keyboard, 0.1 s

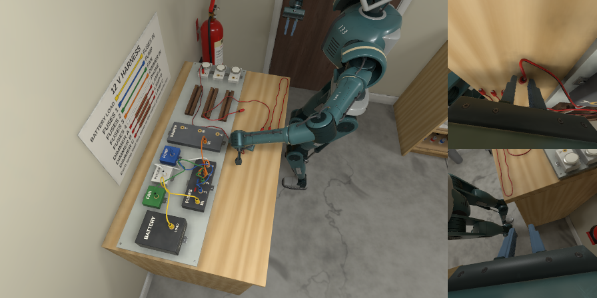R 369 873 1304, -18 79 -59, -95 1 31, 26. L 108 996 650, 21 85 48, -91 0 41, 24. Base. Camera 1019, 1 85 53, 100 -1 0

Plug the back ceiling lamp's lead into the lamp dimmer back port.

L> x24
